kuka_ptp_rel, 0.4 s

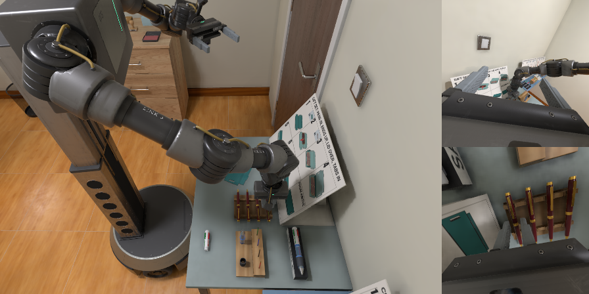R joints 59 22 -93 47 -60 -11 30, 563 -295 32, 0 0 -100, -99 12 0, 22. L joints 32 38 -40 143 -29 -34 -108, 441 41 493, 54 -84 -7, -84 -54 6, 110. Torso joints 938. Camera 374 -772 923, 4 66 -75, 99 -10 -3

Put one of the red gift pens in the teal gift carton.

R: PTP_REL {A1 -0.02, A2 -0.23, A3 -0.04, A4 -0.49, A5 0.00, A6 0.20, A7 -0.21}
R: GRIP(8.8)
